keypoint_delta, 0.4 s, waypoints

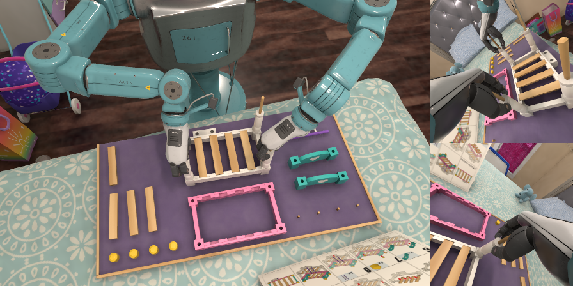R -106 711 297, 1 100 0, -15 0 -99, 17, tips 15 31 124, 24 63 126, 6 63 125. L 127 711 331, 0 100 0, 87 0 49, 17, tips 15 -31 124, 24 -63 126, 6 -63 125. Base. Camera 876, -3 89 45, 100 3 0

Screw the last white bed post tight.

R502500500512501476485501525t502509498i499495499m500496499 L499500498491501475512501526t501491497i499506498m501503499 B500499500
